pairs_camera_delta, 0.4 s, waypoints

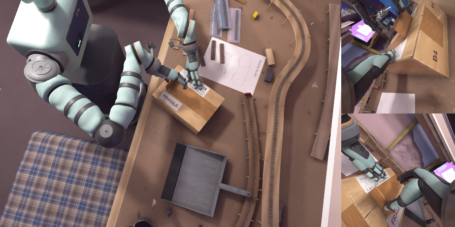R 22 -123 883, 29 36 89, 86 31 -40, 70, tips 12 -2 105, 18 81 105, 3 81 105. L 107 -174 987, 24 43 87, -16 -87 47, 24, tips 43 -88 63, 22 -121 80, 3 -129 86. Camera 974, 0 -22 -97

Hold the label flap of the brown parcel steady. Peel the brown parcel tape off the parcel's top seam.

R: position x=+1 y=+3 z=+3 rotation rx=+0.0 ry=-0.1 rz=+0.1 grip=+1 thumb thumb_x=+0 thumb_y=+0 thumb_z=+0 index index_x=+0 index_y=+0 index_z=+1 middle middle_x=+0 middle_y=+0 middle_z=+0 | L: position x=+2 y=+1 z=+17 rotation rx=+4.5 ry=-0.2 rz=+0.2 grip=-15 thumb thumb_x=+2 thumb_y=+2 thumb_z=+2 index index_x=+3 index_y=+19 index_z=+16 middle middle_x=+4 middle_y=+13 middle_z=+12
